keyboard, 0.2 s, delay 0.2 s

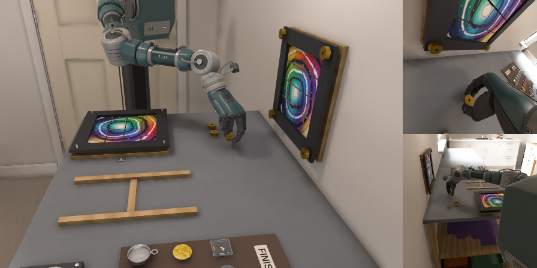R 96 414 801, 1 100 1, 63 0 -77, 20, tips 15 28 124, 24 61 125, 6 64 126, -10 40 58, -21 40 52. Base. Camera 452, 1 46 89, 100 -2 0

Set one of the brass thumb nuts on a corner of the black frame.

> a41 r8 s11 q5 x15 thumb 0 1 0 index 0 -1 -1 middle 0 -1 -1 ring 0 1 -1
